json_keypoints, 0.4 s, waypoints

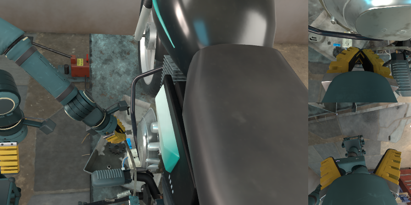R 429 -180 1262, 0 0 -100, 0 -100 0, 87. L 697 -34 1096, 64 1 -77, 1 -100 0, 0. Camera 596 -592 1912, 21 63 -74, 98 -14 16
{"right": {"points": [428.5, -179.5, 1381.8, 428.6, -126.0, 1261.9, 428.5, -233.0, 1261.8]}, "left": {"points": [620.2, -34.7, 1188.2, 697.2, -44.1, 1096.1, 697.1, -24.1, 1096.2]}}

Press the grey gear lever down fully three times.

{"right": {"points": [428.7, -179.6, 1381.8, 428.7, -126.1, 1261.8, 428.6, -233.1, 1261.8]}, "left": {"points": [621.7, -39.8, 1144.8, 698.8, -49.3, 1052.8, 698.7, -29.3, 1052.8]}}
